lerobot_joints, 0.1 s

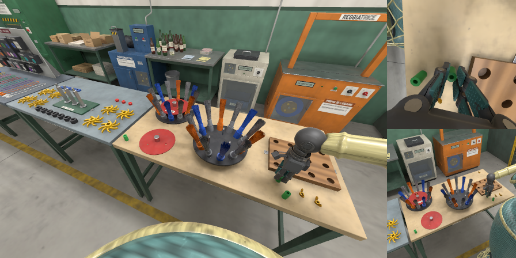R joints 119 59 50 129 93 69 -12, 567 -264 45, 0 0 -100, 97 -24 0, 18. Torso joints 622. Base. Camera 131 23 628, 72 21 -67, 28 -96 0
{"j1.pos": 119.3, "j2.pos": 59.1, "j3.pos": 49.7, "j4.pos": 128.6, "j5.pos": 92.9, "j6.pos": 69.5, "j7.pos": -12.3, "grip.pos": 16, "t1.pos": 621.8, "forward.pos": 0.0, "left.pos": 0.0, "turn_left.pos": 0.0}

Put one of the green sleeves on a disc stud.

{"j1.pos": 121.3, "j2.pos": 59.5, "j3.pos": 50.3, "j4.pos": 128.8, "j5.pos": 94.9, "j6.pos": 71.0, "j7.pos": -12.9, "grip.pos": 0, "t1.pos": 621.8, "forward.pos": 0.2, "left.pos": 0.0, "turn_left.pos": 0.0}
